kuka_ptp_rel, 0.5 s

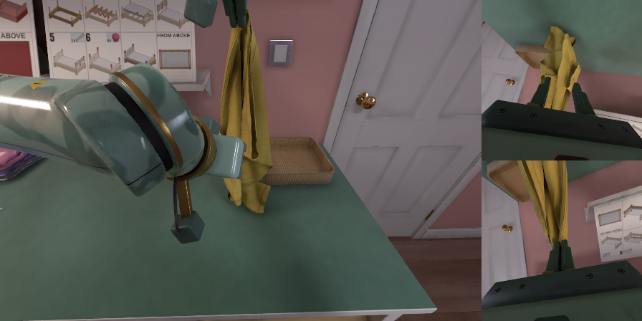R joints 155 3 -107 76 -117 92 -131, 591 5 480, 83 -8 -55, 10 99 1, 3. L joints 122 28 -85 131 98 -108 125, 474 35 275, 73 -19 -66, 25 97 0, 42. Torso joints 248. Base. Head 0 36. Camera 193 0 479, 81 0 -58, 0 -100 0

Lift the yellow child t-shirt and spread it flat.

R: GRIP(1.4)
L: PTP_REL {A1 6.67, A2 -15.17, A3 -7.91, A4 -12.36, A5 5.13, A6 -5.93, A7 18.19}
L: GRIP(39.2)
